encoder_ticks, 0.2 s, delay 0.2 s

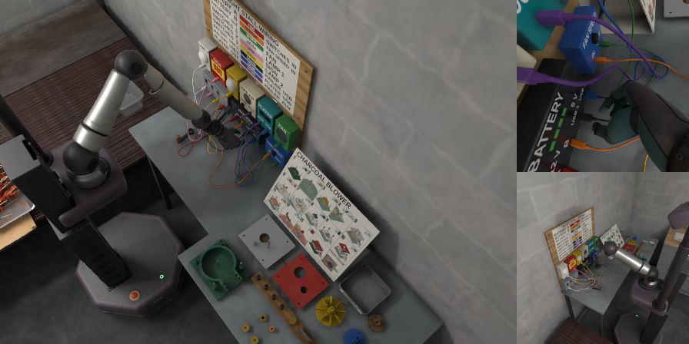R joints -17 59 -30 98 -20 -4 141, 651 -98 64, 66 27 -71, -3 -93 -38, 10, tips 15 29 124, 15 65 125, 6 43 74, -10 40 67, -21 39 60. Torso joints 754. Base. Camera 30 -981 1634, 32 39 -87, 79 -62 1
1852,2722,1706,3163,1821,2003,3648,10,15,29,124,15,65,125,6,43,74,-10,40,67,-21,39,60,754,0,0,2048

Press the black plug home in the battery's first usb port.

1850,2762,1708,3123,1838,2010,3653,9,16,29,124,15,65,125,6,43,74,-10,40,66,-21,39,60,754,0,0,2048
